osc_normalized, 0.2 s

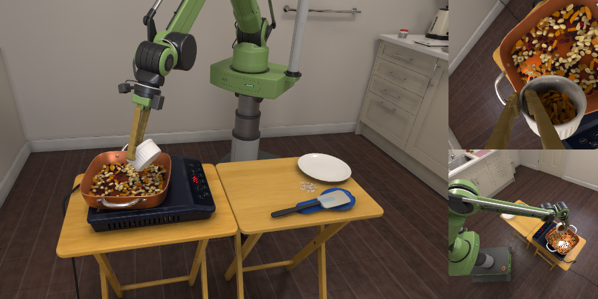R 999 147 215, 37 -3 -93, -89 -29 -34, 6. Camera 1526 728 667, -76 -43 -49, -52 85 5

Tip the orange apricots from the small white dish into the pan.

[0.000, 0.000, 0.000, 0.000, 0.000, 0.000, 1.00]
